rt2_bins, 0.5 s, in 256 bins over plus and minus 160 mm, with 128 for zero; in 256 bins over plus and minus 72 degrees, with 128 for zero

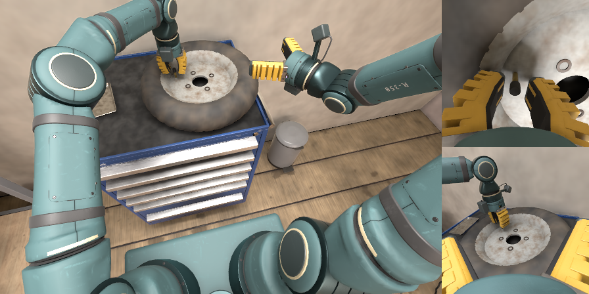R 491 -231 242, 85 52 -7, 52 -85 -2, 87. L 692 -6 85, 0 0 -100, -25 -97 0, 26. Camera 76 -16 574, 50 -12 -86, -24 -97 0

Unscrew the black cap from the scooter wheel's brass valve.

0 128 128 128 128 128 128 1 128 128 128 128 128 128 255
